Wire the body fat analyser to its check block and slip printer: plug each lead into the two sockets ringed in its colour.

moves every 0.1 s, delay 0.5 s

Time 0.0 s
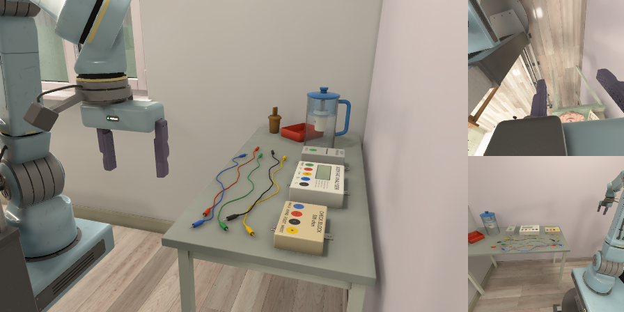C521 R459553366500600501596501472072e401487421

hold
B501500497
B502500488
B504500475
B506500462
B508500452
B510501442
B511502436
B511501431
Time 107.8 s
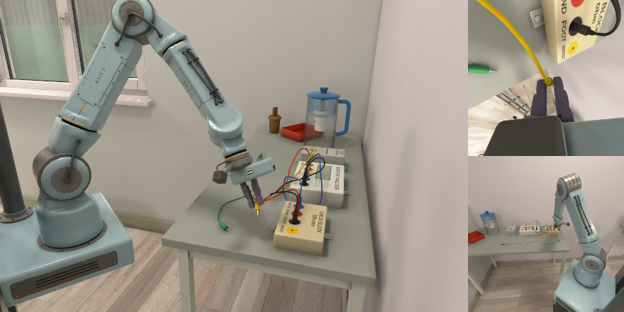C521 R514605434536588467585455473011e444499467

R505495498512512493500
R506495498512512492500
R506496497512513492500
R505496497512513492500
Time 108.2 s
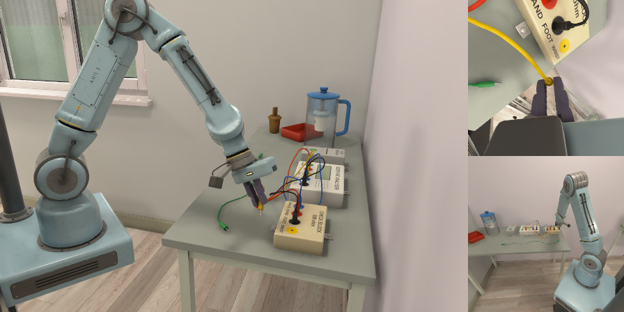C521 R517603433540589477572454448011e443497459

R505495497512512492500
R506495498512512493500
R506495497512512493500
R506495497512512492500
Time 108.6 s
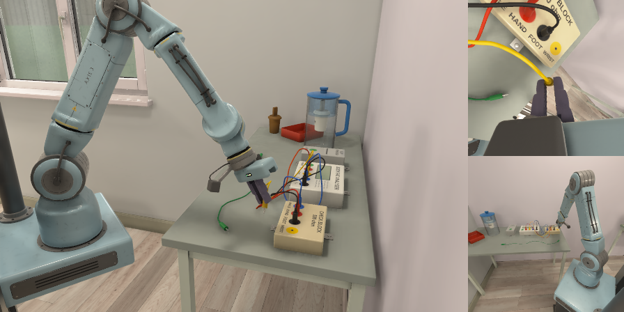C521 R519601432547587484555458428011e442495452

R505495497512512492500
R506496497512512492500
R508499497512512493500
R510506498511511493500
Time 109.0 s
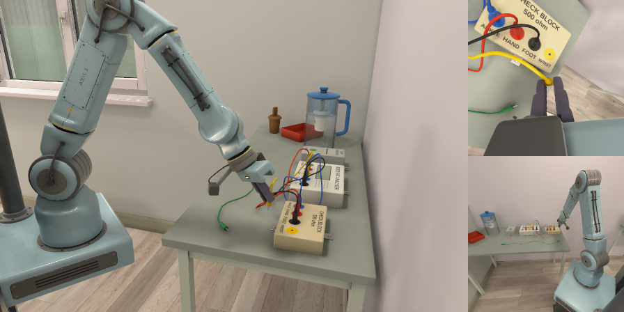C521 R522599431554584490535468412011e440494443

R513514498510510493500
R515521498509509494500
R515523499508508495500
R511518500506506497500
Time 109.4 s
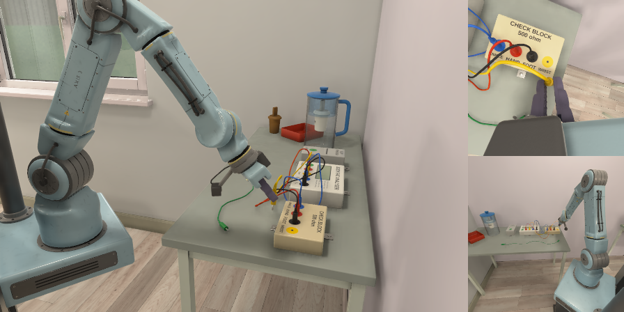C521 R524597429562578494514482403011e440495435

R507511500503504498500
R503504500
hold
hold
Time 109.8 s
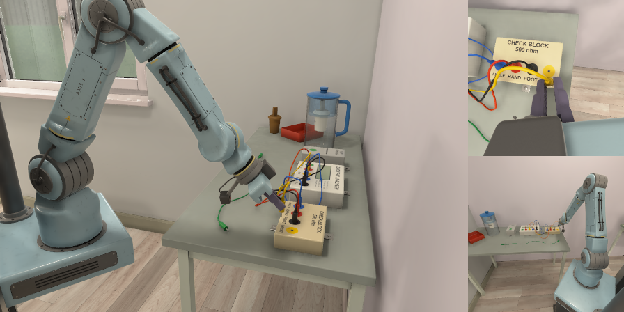C521 R530604429568573496498496400011e449501426

R500500500
hold
hold
hold
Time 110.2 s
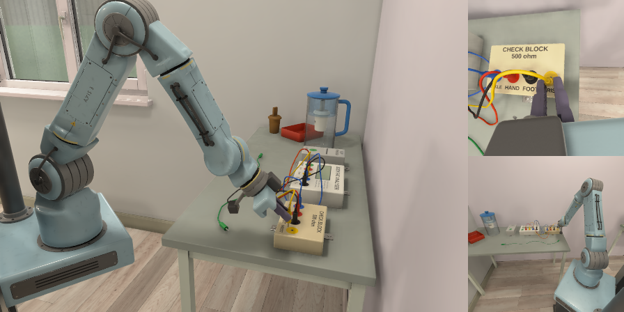C521 R533608429570571495492501400011e452503425

R503501500501500500500
R506502500
R506503500
R504502500
R502502500
R501504500
R500505500
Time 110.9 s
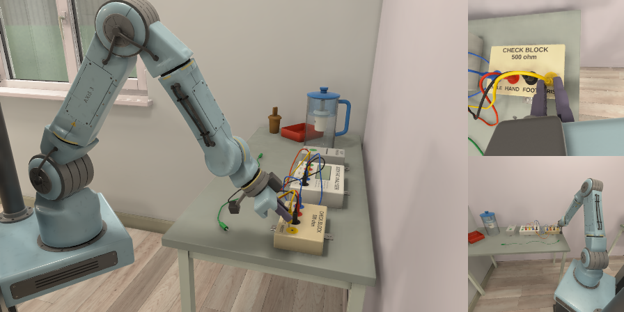C521 R534608429570571496493501400011e453504424

R500506500
hold
hold
hold
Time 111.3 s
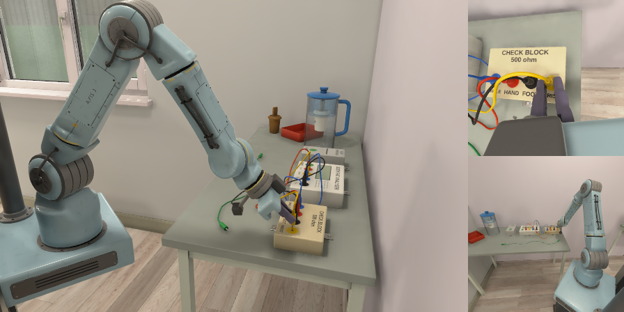C521 R535609429570571496493501400011e454505424

R500506500
R500511500
R500514500
R500515500
R500516500
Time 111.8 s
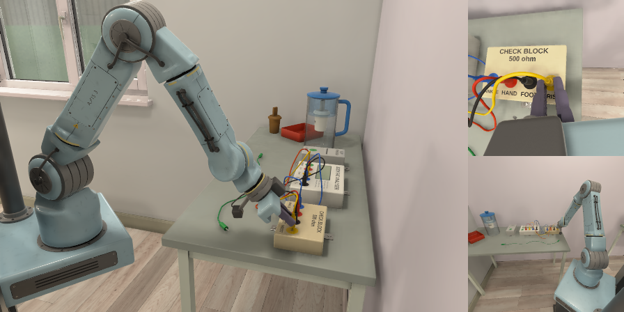C521 R535611429570571496493501400011e455506424

R500514500
hold
R500512500
R500508500
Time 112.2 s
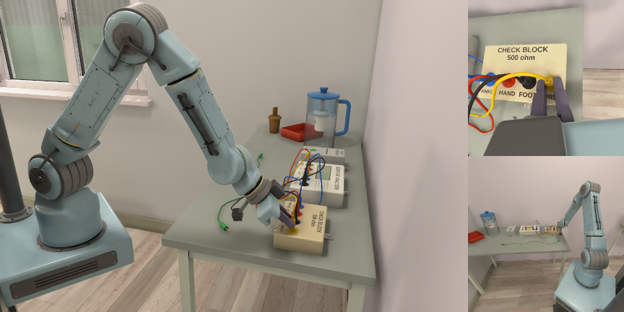C521 R535613429571570495493501400011e457508423

R500503500
R500500500
R500499500
R500498500
R500498500501500501500
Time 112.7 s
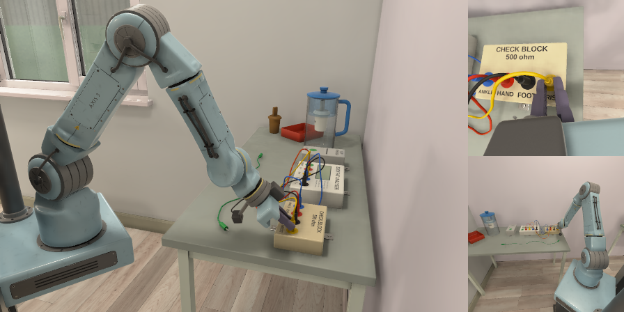C521 R535613429572569495493500400011e457508423

hold
hold
R499499500500500500510
R499500500
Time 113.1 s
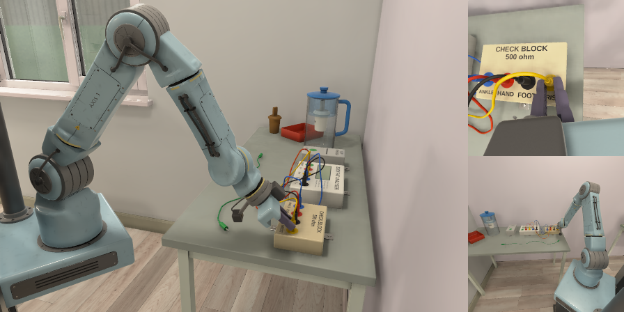C521 R535613429570571496493501400011e457507423

R500500501
R500501501
hold
hold
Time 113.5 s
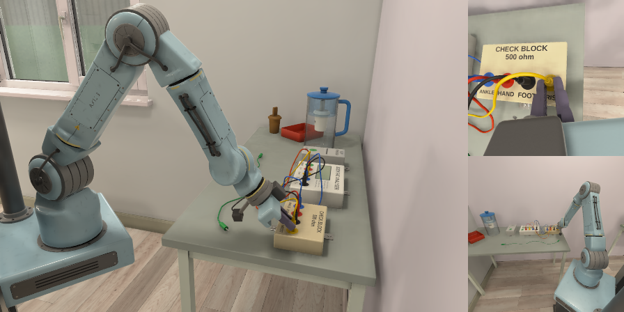C521 R535613428570572496493502400011e457507423

hold
R496496501499499500500
R490491502499498501500
R481482502498497502500
